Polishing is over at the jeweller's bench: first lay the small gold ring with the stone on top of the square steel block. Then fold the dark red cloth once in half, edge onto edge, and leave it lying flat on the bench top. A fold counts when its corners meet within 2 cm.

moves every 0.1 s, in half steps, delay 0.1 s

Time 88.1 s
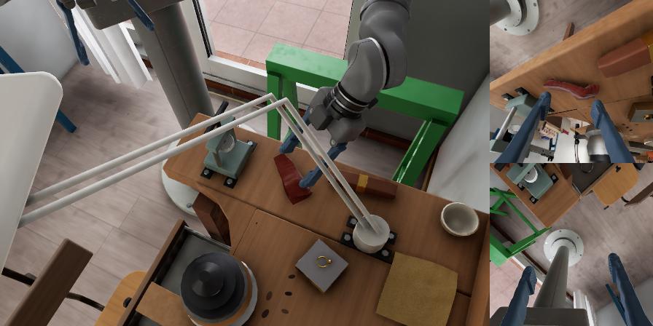C560 R423624390500600500415500448124e347580359 L504669340450584478540500408071e553608435

L500498500
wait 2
L500500500497504498500
L500500500494510495500
L499500502489518491500
L499500502486526486500
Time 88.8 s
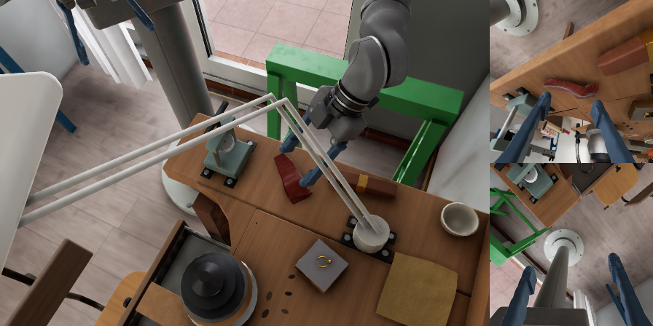C560 R423624390500600500415500448124e347580359 L504669340451584478538499408071e553607435

L498502503482532483500
L498502503482536481500
L499502504481536479500
L499500504481536479500
L499500504479538481500
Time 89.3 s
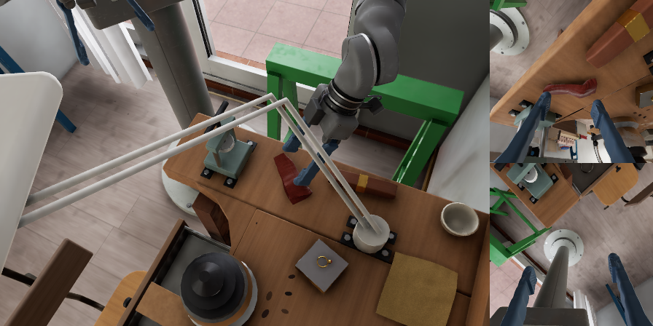C560 R423624390500600500415500448124e347580359 L504669340456587478516484403071e553606435

L499500504479538481500
L499502504481538479500
L498502503479536478500
L498500503479536478500
L499500502479536478500
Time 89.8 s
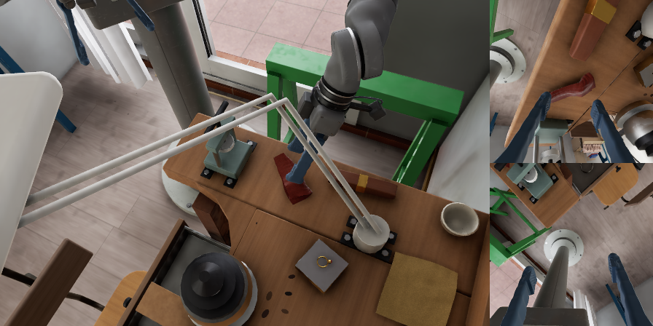C560 R423624390500600500415500448124e347580359 L504669341463590476487470406071e553604436

L500500500480536477500
L500500497480534474500
L498500496480532474500
L498500493480530471500
L498500493480530471500
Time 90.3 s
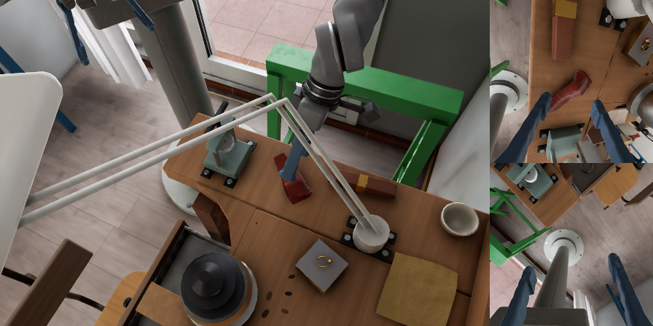C560 R423624390500600500415500448124e347580359 L503669341472592471458461418071e554601437

L496500492479530468500e496474499
L496500492479528468500
L497498490478528470500
L497498490478528470500
L499500492478528470500
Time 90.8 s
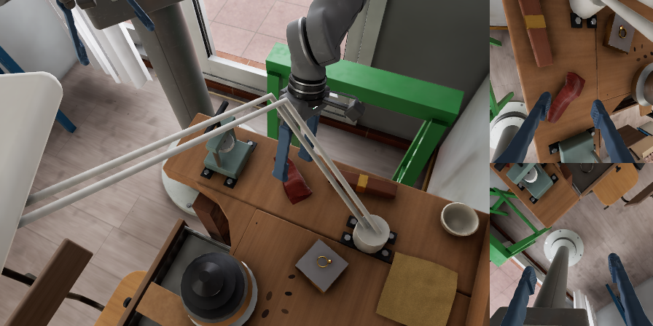C560 R422624390500600500415500448124e347580359 L503669339485591462434462435071e553597436

L496498492479530468500
L498500493479528468500
L496498492480528471500
L498498493481526472500
L498498493485520478500
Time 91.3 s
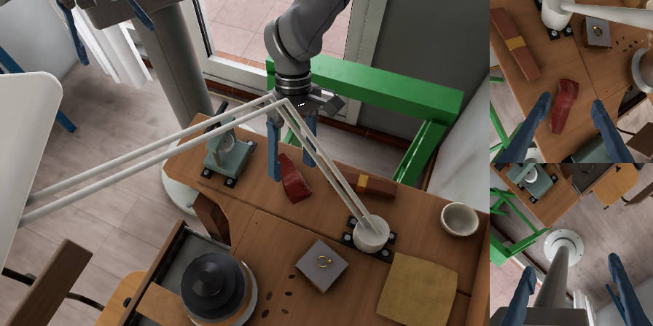C560 R423624390500600500415500448124e347580359 L502669338496587450415471456071e552595436

L499500494490514484500
L500502497493508492500
hold
L500500500498502499500
hold
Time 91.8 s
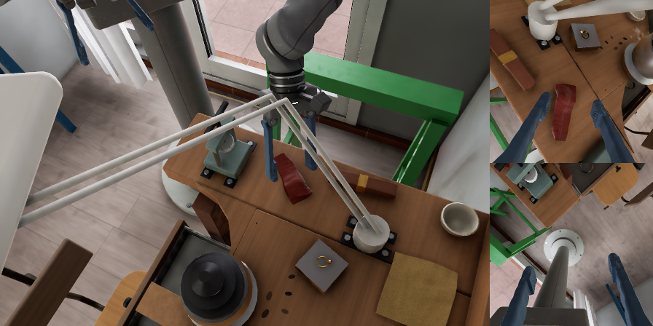C560 R423624390500600500415500448124e347580359 L502669337500583444408477467071e553594437

hold
L498502499500500497474
L495506496498498496463
L492512494499498494500
L491518493499500494500
L492522494501500493500
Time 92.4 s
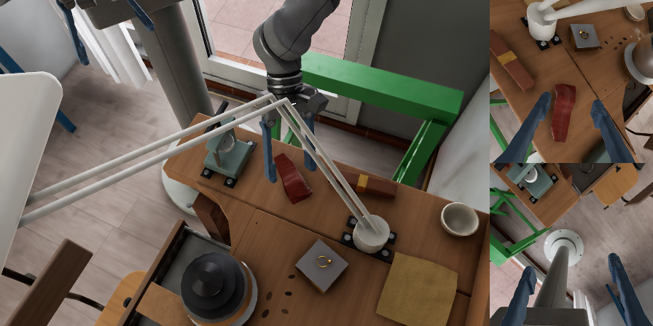C560 R423624390500600500415500448124e347580359 L501670336502582443408479467071e552594435

L495522496
L498522499501500496500
L500520500
L500518500e495502493
L500516500
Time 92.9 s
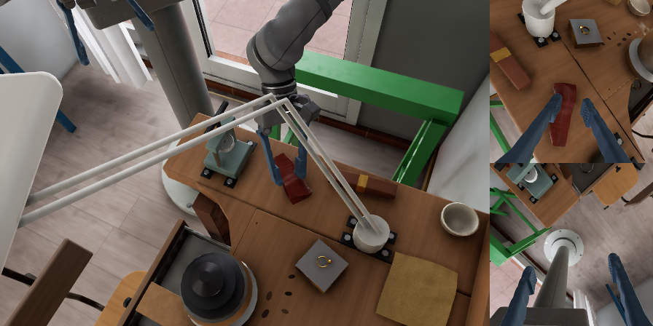C560 R423624390500600500415500448124e347579359 L500674336504582444407483467034e550596432

L500512500
L500508500
hold
L500502500
hold
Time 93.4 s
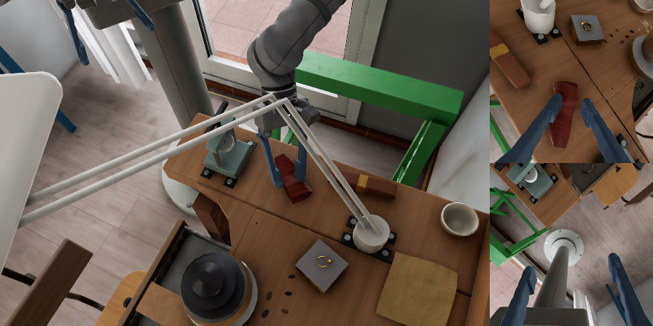C560 R423624390500600500415500448124e347580359 L500677336505582444407483467034e550596432

hold
L500502500
L500506500
hold
L500506500
L500504500
hold
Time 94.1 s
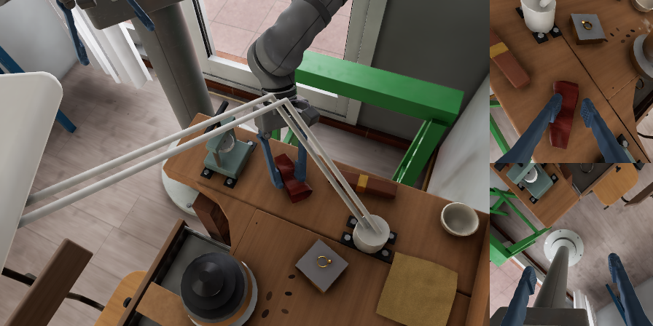C560 R423624390500600500415500448124e347580359 L500677336505582444407483467034e550596432

hold
L500506500497498490500
L500508500496498479500
L500508500496498473500
L500508500496500473493
L504508501497500482500
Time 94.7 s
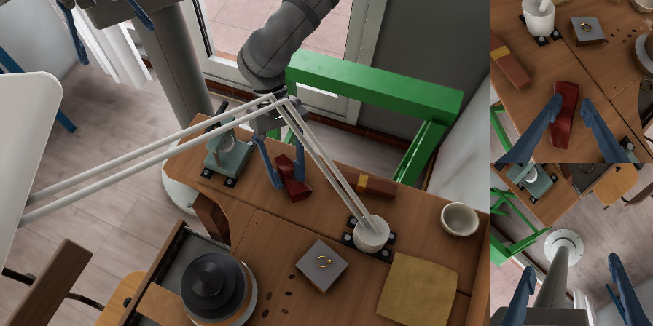C560 R422624390500600500415500448124e347579359 L500678336514580442406492467034e547595429

L507506501499500489486
L510506503
L512506504500500500480
L512506504
L510506503
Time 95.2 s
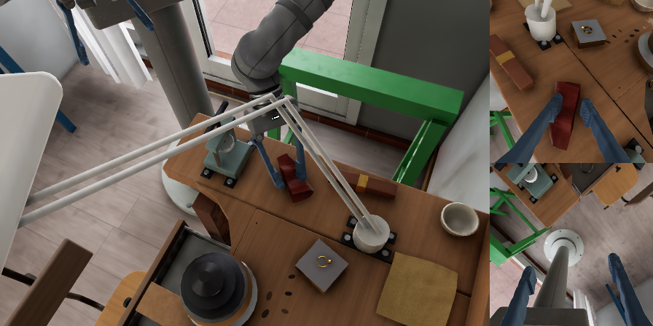C560 R422624390500600500415500448124e347579359 L502678336519579441406498467025e545594426

hold
L502502501
hold
L502502501
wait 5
L503502502500500500495
L506502502500500500493
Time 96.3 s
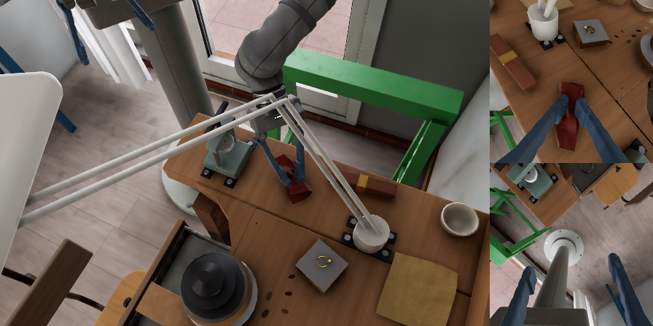C560 R423624390500600500415500448124e347580359 L503678336518579441406497467014e546594428

L508500503500500500493
L508500503
L508500503
L506500502500500500495
hold
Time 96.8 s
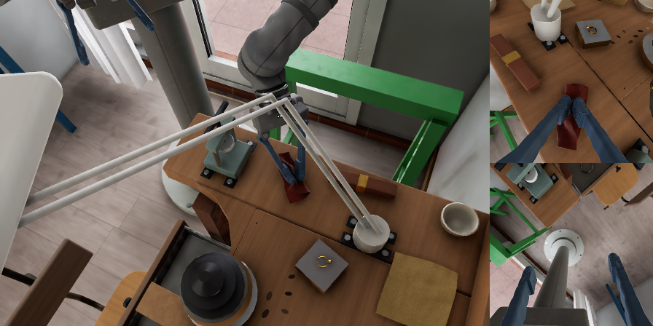C560 R423624390500600500415500448124e347580359 L504678337518579441406497467004e547594429

L504498501
hold
hold
L500500500
hold
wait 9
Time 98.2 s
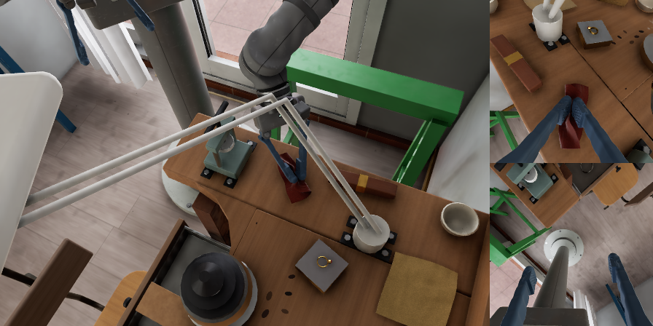C560 R423624390500600500415500448124e347580359 L505678337518579441406497467002e547594429

L500494500501500506500
L502486501500500510500
L506476502498500516500
L510468503495500522500
L512464504494500526500e537502553
L512462504495500529500
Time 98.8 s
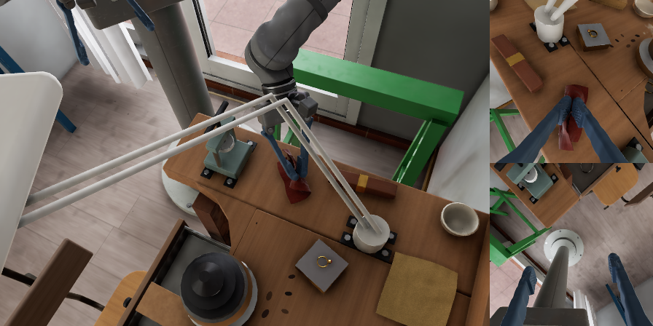C560 R423624390500600500415500448124e347580359 L505675337513579440406490467002e551595433

L512460504495502529500
L512460502493502528500
L510466503494502523500
L509474502496500518500
L504486501498500512500
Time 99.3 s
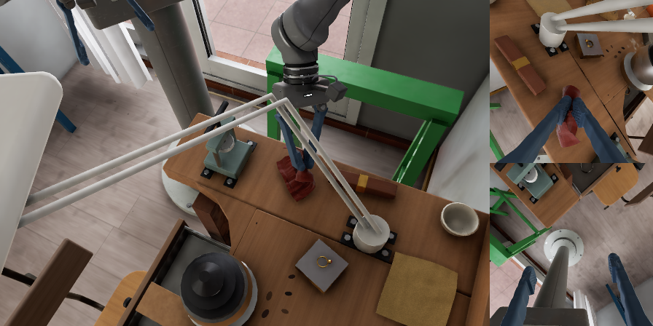C560 R423624390500600500415500448124e347580359 L508667338497578437410470468002e557596445

hold
hold
L500500500
hold
hold
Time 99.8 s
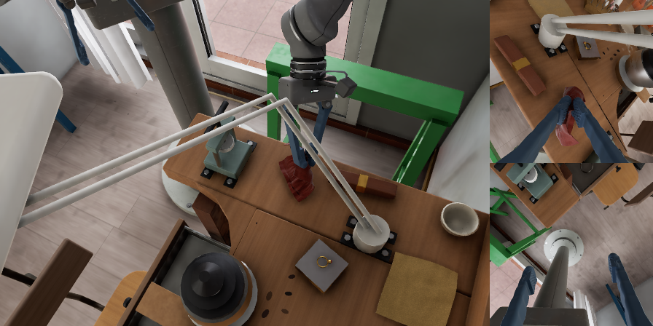C560 R423624390500600500415500448124e347580359 L508665338493577437412466468002e559597447

hold
hold
hold
hold
hold
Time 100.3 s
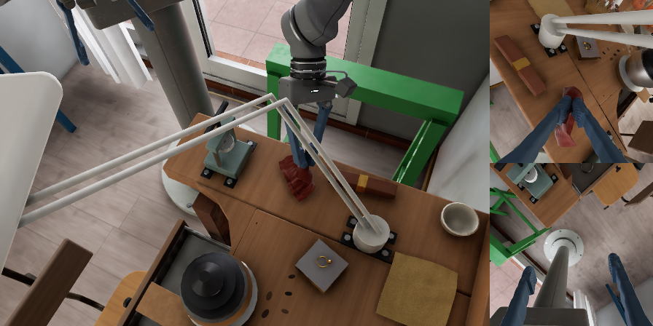C560 R423624390500600500415500448124e347580359 L508665338493577437412466468002e559597447

hold
hold
hold
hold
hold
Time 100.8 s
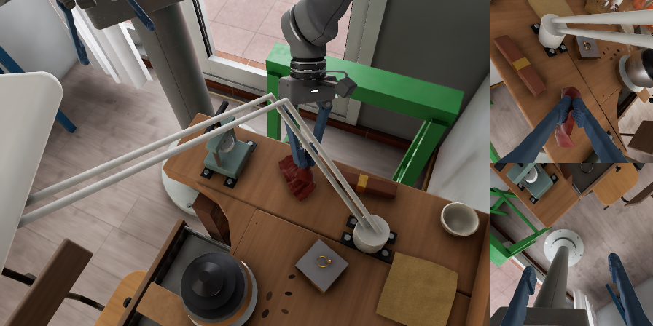C560 R423624390500600500415500448124e347580359 L508665338493577437412466468002e559597447

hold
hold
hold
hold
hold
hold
